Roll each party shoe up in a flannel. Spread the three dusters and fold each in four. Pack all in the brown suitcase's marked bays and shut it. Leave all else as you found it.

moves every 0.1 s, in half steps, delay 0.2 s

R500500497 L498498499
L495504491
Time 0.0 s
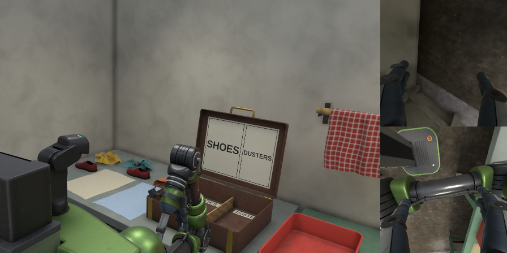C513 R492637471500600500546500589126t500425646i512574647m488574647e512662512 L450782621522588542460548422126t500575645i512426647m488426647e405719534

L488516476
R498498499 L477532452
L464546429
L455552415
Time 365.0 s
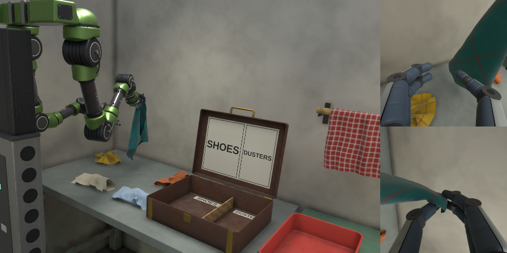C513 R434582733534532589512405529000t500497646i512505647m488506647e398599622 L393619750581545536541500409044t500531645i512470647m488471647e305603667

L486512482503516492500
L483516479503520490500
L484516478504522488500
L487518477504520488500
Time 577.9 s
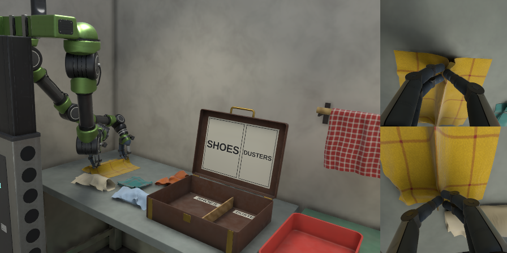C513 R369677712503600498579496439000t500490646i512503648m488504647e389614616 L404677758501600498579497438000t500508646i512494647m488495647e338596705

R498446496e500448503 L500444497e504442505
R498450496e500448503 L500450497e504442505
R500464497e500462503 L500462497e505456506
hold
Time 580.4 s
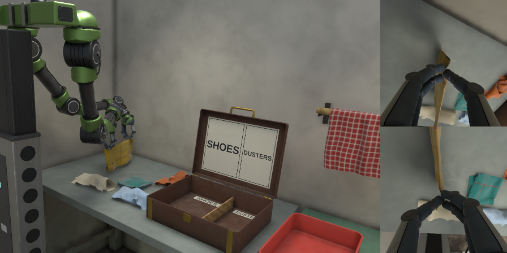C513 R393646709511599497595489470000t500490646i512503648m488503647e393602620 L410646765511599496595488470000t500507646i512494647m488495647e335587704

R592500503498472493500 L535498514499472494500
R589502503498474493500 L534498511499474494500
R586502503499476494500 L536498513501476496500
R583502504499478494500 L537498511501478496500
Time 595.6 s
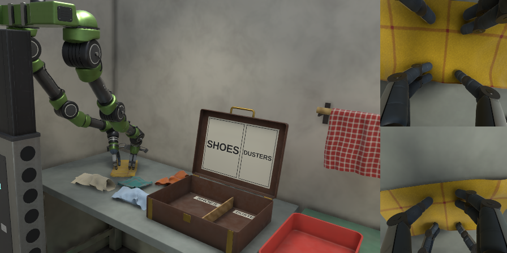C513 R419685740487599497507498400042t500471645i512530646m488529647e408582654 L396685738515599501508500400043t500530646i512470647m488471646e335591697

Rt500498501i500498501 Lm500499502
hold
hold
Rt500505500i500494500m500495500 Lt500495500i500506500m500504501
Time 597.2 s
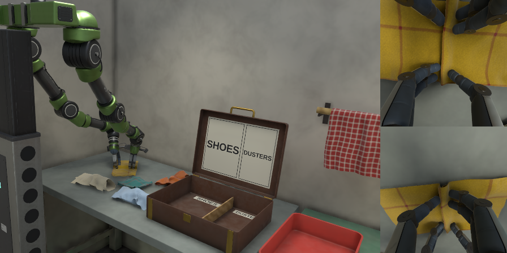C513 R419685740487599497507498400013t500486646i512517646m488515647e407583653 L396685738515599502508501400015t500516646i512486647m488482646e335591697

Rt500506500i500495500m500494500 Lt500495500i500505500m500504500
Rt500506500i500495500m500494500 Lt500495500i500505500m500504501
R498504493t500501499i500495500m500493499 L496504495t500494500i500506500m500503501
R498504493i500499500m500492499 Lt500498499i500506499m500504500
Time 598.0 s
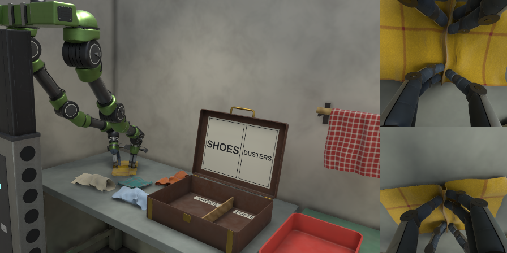C513 R419685740487599497507498400003t500489646i512513647m488506649e407583653 L396685738515599502508501400004t500512646i512494648m488489646e335591697

R499504494t500514493i500489496m500488494 Lt500483493i500512495m500509497
hold
Lt500484493
Rt500513494 Lm500509497
hold
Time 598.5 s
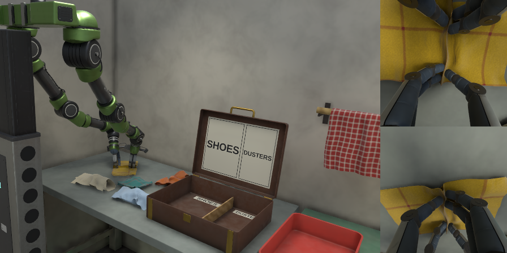C513 R419685740487599497507498400001t500491645i512511646m488507647e407583653 L396685738515599501508500400002t500510646i512493647m488489646e335591697

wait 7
R498502496
hold
hold
Ri500491497
hold
hold
R499504494
hold
hold
R499502494
hold
hold
hold
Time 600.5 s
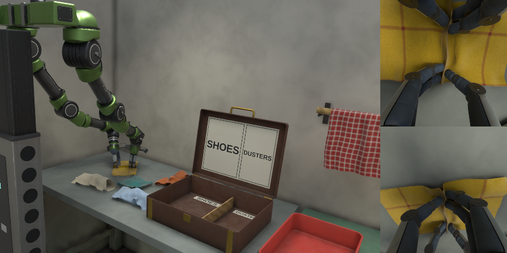C513 R419685740487599497507498400001t500491645i512511646m488507647e407583653 L396685738515599501508500400002t500510646i512493647m488489646e335591697

hold
R498504496
hold
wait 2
R499496494 L497500498498500499500
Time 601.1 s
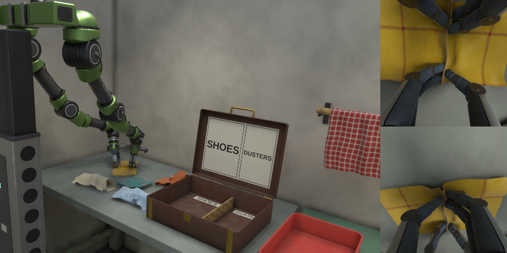C513 R419685740487599497507498400001t500491645i512511646m488507647e407583653 L396685738515599501508500400002t500510646i512493647m488489646e335591697

R499490494502498501500 L495494496500500497500
R501482496 L495486496
R500474497 L496478495
R500468497 L498472496
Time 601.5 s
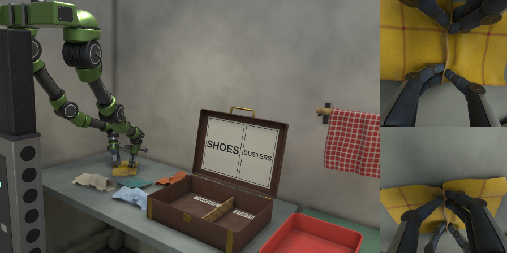C513 R419684739487599497508498400001t500491645i512511646m488507647e407584652 L396684738516599501508500400001t500509646i512493647m488490646e334591696

R499468494 L496470495502500501500
R500468497 L497468498
R500466497502500501500 L497468498503500500500
R501464498 L498466499503500500500
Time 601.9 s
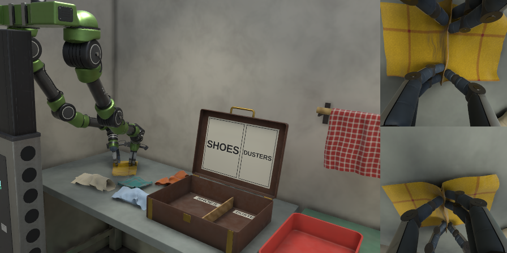C513 R419679739486599498508499400001t500491645i512510646m488507647e406588648 L396680738516599502508501400001t500509646i512493647m488490646e332593694

R502462497 L498464499503500500500
R501462496 L500462497504498501500
R501460498503500500500 L498460496
R501458498503496500500 L499458494504496501500
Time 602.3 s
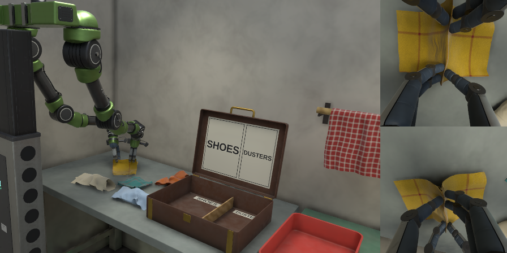C513 R419674739486599499508500400000t500491645i512510646m488507647e405590644 L395674738516599503508502400001t500509646i512493647m488490646e330595691

R503456500504492501500 L501456493504494501500
R504454501504488501500 L503456490506490502500
R506454502504486501500 L504456488506486502500
R508454503503484500500 L505456486506482502500
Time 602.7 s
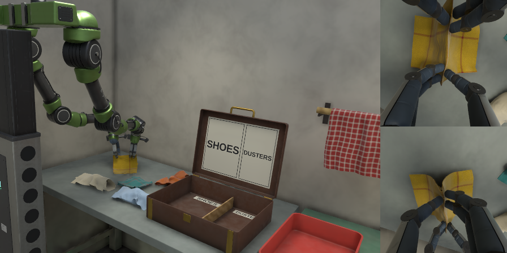C513 R419667739486599500511502401000t500491645i512510646m488507647e404592641 L396667737515599506511505401001t500509646i512493647m488490646e328597688

R509456502504482501500 L507458485506480499500
R509458502504480501500 L508460486506480499500
R509462502504478501500 L512464484504478501500
R512464504504474501500 L516466482502474501500
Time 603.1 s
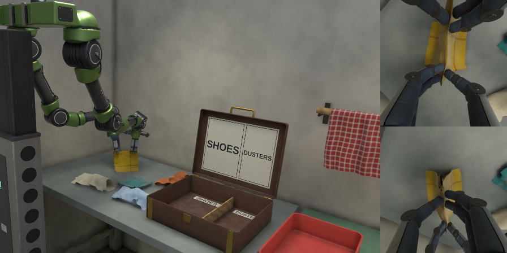C513 R420659740486599501521504402000t500491645i512510646m488507647e405592641 L397659735514598512521509403001t500509646i512493647m488489646e326599684

R516466505504470501500 L522468479502470501500
R522468504503464502500 L531468476500466500500
R525468504503460502500 L536470473502462501500
R528470504503458502500 L542472472500460500500
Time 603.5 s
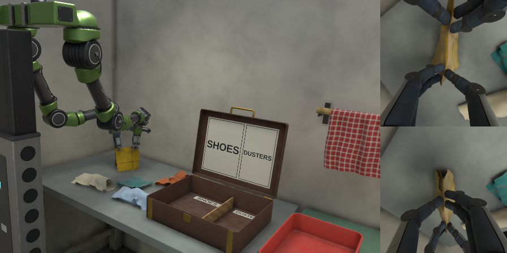C513 R422653741485599501536506407000t500491645i512510646m488507647e407591642 L400654733511598515536510407000t500509646i512493647m488489646e325600681

R529474502503458502500 L546476470503458500500
R528480499503460502500 L545482471501460498500
R527484498503464502500 L545486471502464501500
R524490496503468502500 L541490473502468501500
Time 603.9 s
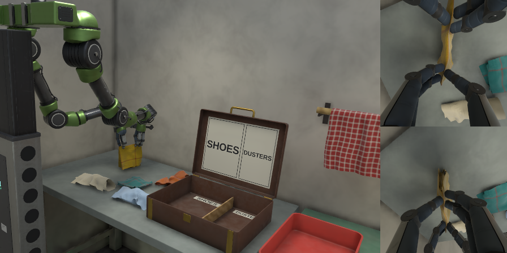C513 R427649741484599499557508418000t500491645i512510646m488507647e412586647 L407649728506598518557511419000t500509646i512494647m488489646e326600679

R522494494503472502500 L538494477502472501500
R521496493503476502500 L534498478502476501500
R520498490505480504500 L532500479502480501500
R520496490505482504500 L530498480502484501500
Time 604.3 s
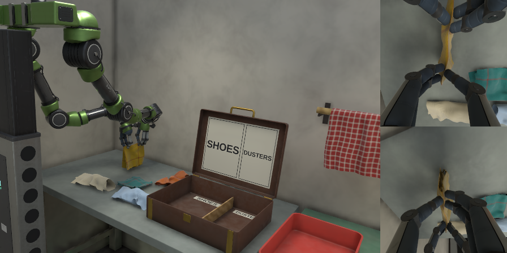C513 R431648741483598497571511431000t500491645i512510646m488507647e417581652 L414648724502598520572513431000t500509646i512494647m488489646e329600678

R519498489504486505500 L527498481502486501500
R517496491502488504500 L525498481502488501500
R513498490502490504500 L521500483502490501500
R508498493502492501500 L514498488
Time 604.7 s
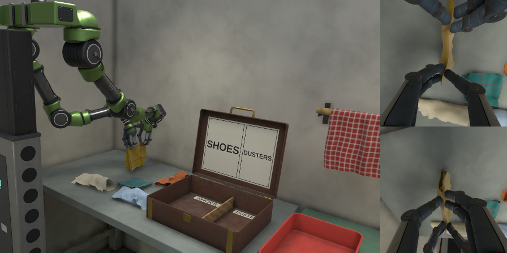C513 R435647740480598498578514439000t500491645i512510646m488507647e420578654 L420648721498598520578514439000t500509646i512494647m488489646e332599677

hold
L500498497501498498500
hold
hold
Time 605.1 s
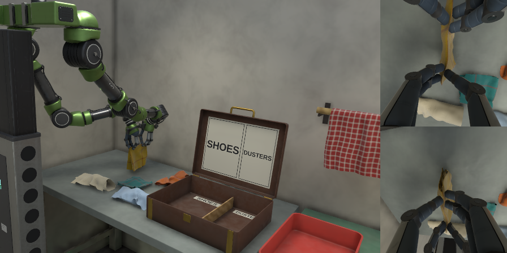C513 R436648739480598498580515442000t500491645i512510646m488507647e422576655 L422648720497598521580515442000t500509646i512494647m488489646e334598677

hold
hold
hold
hold
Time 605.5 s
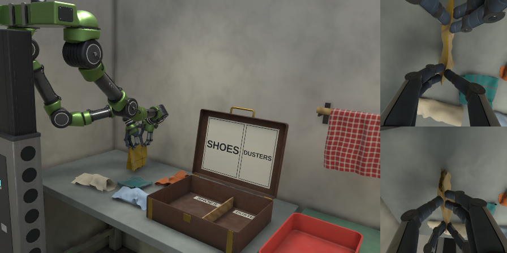C513 R436648739480598498580515442000t500491645i512510646m488507647e422576655 L422648720498598521581515443000t500509646i512494647m488489646e333598676

hold
hold
hold
hold
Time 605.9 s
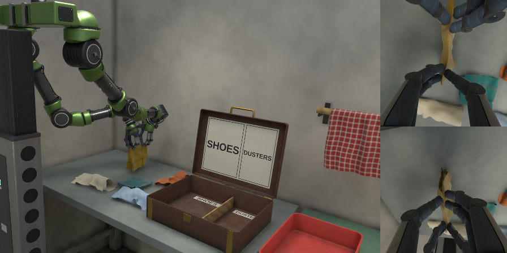C513 R436648739480598498580515442000t500491645i512510646m488507647e422576655 L422648720498598521581515443000t500509646i512494647m488489646e333598676

R498496499
L498498499
Re502504504 Le506504505
Re502512501 Le506510505
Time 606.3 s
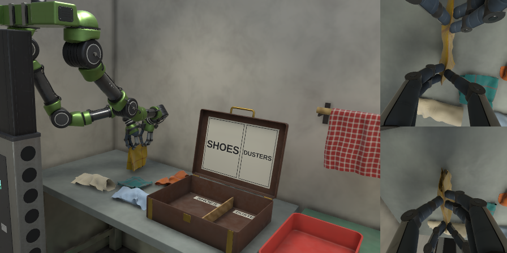C513 R436648739480598498580515442000t500491645i512510646m488507647e422576655 L422648720498598521581515443000t500509646i512494647m488489646e333598676

Re500522500 Le506518505
Re500526500 Le506522505
R498496499e500530500 Le509526505
Re500534500 Le509530505
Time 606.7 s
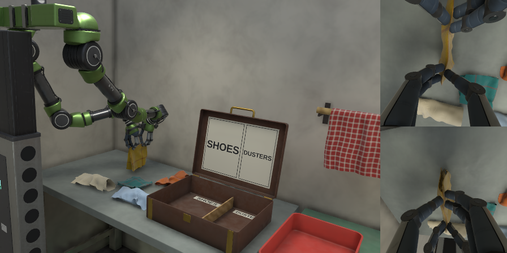C513 R436648739480598498580515442000t500491645i512510646m488507647e422578654 L422648720498598521580515442000t500509646i512494647m488489646e334600677

Re500538500 L498496499e511534506
Re500542500 Le512538507
Re502546501 Le512540507
Re502548501 Le514542508
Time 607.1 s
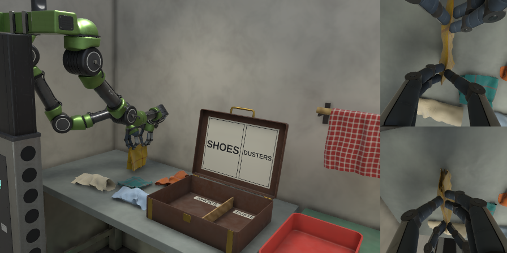C513 R436647739480598498580515442000t500491645i512510646m488507647e422585653 L422648720498598521580514442000t500509646i512494647m488489646e334605677

Re502548504 Le514544508
Re502548504 Le515544509
Re504546505 Le517544511
Re505544506 Le517542511
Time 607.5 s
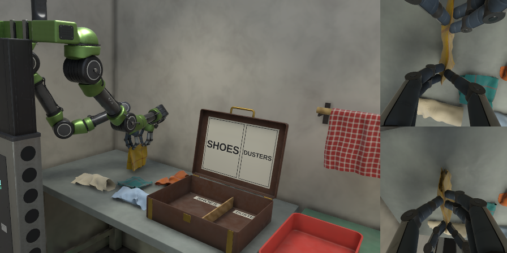C513 R436647739480598498580515442000t500491645i512510646m488507647e421594653 L422648720498598521580514442000t500509646i512494647m488489646e336613678

Re504542508 Le517542511
Re504542508 Le520540510
Re505542509 Le520540510
Re505540509 Le521540512
